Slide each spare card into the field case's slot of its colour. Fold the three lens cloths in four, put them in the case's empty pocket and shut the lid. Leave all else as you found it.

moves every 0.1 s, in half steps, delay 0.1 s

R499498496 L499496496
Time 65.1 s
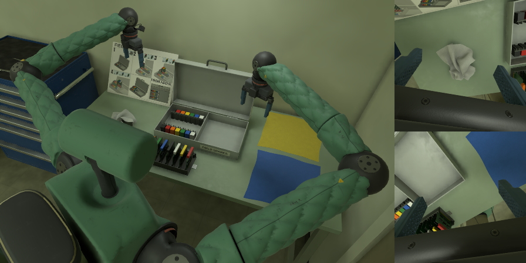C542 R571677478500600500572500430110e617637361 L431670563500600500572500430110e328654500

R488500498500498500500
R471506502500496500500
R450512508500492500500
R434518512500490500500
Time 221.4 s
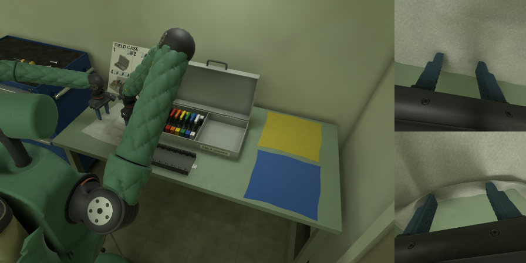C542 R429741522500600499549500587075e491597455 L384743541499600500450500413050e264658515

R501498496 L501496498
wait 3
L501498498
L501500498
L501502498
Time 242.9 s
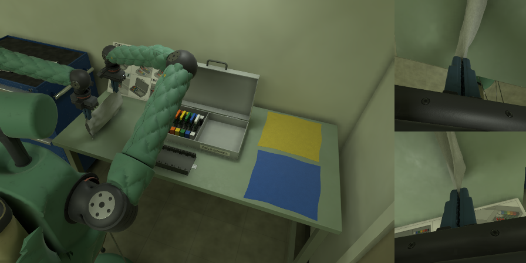C542 R402713558491600503407490535002e496624470 L382713501491600503594510466002e264634508

R533524486505500515500 L531524486507500515500
R533524486505500517500e550538490 L533526486507500517500
R531524486507500517500 L533524486505500517500
R531524486507500517500 L531522486507500517500
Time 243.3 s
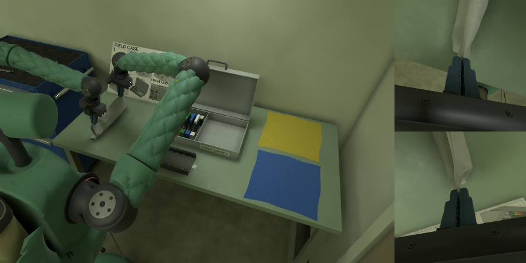C542 R408718555481598507408479534002e507628467 L388719499480598507592521467002e280630514

R530526487507500517500 L531524486507500517500
R530524487507500517500 L531526486507500517500
R532524488507500517500 L530526487507500517500
R531524486507500517500 L531524486507500517500e597496520
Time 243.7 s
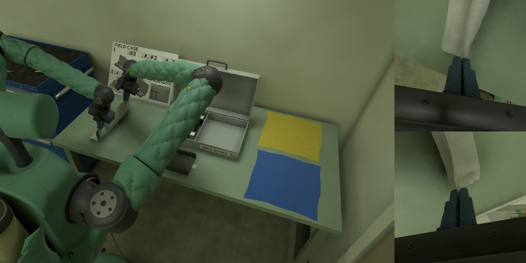C542 R415724553469594511411467533002e519635462 L394724497469594511589533468002e298628520

R531524486506500519500 L533524486507500517500
R531524486508500520500 L533524486507500517500
R532522488508500518500 L530524487507500517500
R530524487507500517500 L530524487507500517500
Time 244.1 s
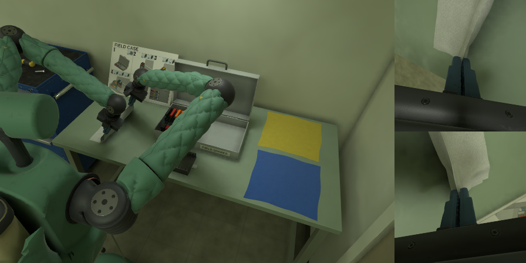C542 R421730551457589515417454531002e531644457 L400730494458589515584545470002e317626523

R528524487507500517500 L530524487507500517500
R528526487506500519500 L528524487507500517500
R526522488505500517500 L526522488507500515500
R522518491505500515500 L523520489505500515500
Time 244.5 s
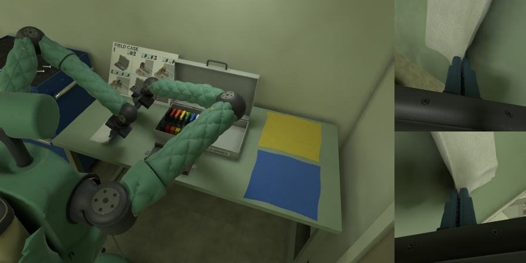C542 R427735549446582519423443528002e541654450 L407735492447582519578557472002e335628524

R516514491505500510500 L518514492505500510500
R511510493504500508500 L511510493504500508500
R503502497
R499500497
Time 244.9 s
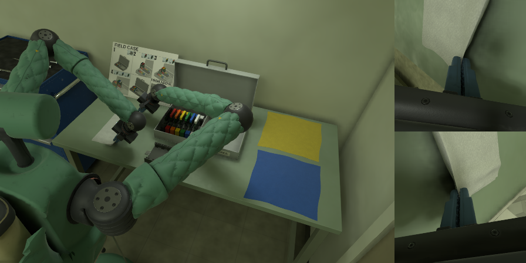C542 R432739547440577522428436527002e547662445 L411739491440577522572564474002e347629524

hold
hold
hold
hold
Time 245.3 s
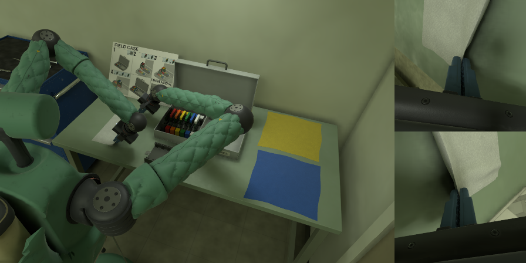C542 R432739547439576522428436526002e547663445 L411739491440577522572564474002e348630524

R496496499
R494496500 L496500501
hold
hold
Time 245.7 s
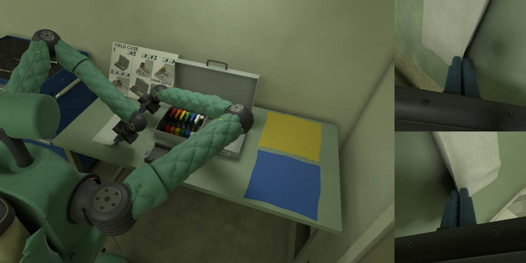C542 R432739547439576522428435527002e547663445 L411739491440577522572564474002e348630524

hold
R498498499500500500514 L499496497500500500514
hold
hold
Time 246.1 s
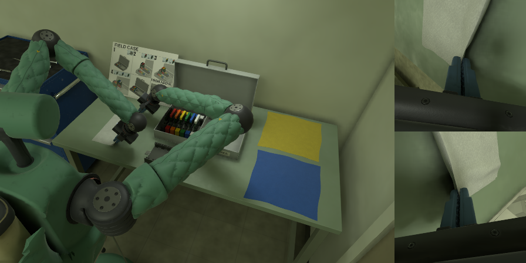C542 R431739547439576522428435527012e547663445 L411739491440577522572564474002e348630524

hold
R499496497
R504498495501500498500 L503496497498500499500
R511498493499500496500 L511496493497500497500
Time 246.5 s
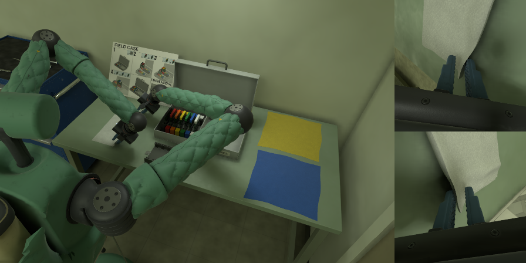C542 R431739547439576522428435527016e547663445 L411739491440577522572564474016e348630524

R518496492498500493500 L519494490498500495500
R522494491498500493500 L521494488498500493500e511502500
R525490490497500490500 L526492488497500490500e506504500
R526486488496500488500 L526488488496500488500
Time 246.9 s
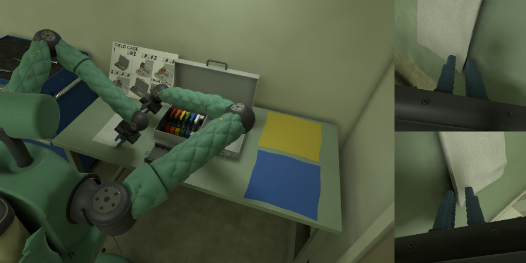C542 R436739546443579521426439527016e548661443 L415739489442579521574561473016e349630524

R519478490493500483500 L520480490493500483500
R511474493492500480500e478456515 L510472495492500480500
R503468497493500478500e468450523 L503470497493500478500
R503468497493500478500 L501470496493500478500
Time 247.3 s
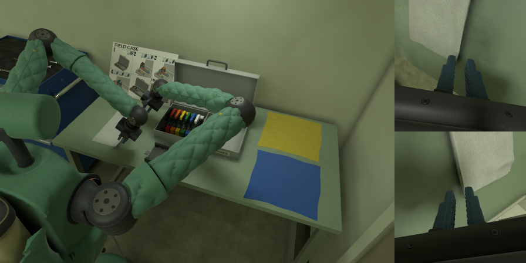C542 R440735544452586517419449530016e547653443 L419735488452586517581551470016e345629524

R501472496492498480500 L503472497492500480500
R505474498494500481500 L503474497493500483500
R503480499495500485500 L503478499497500486500
R501484498495500490500 L501484498497500490500
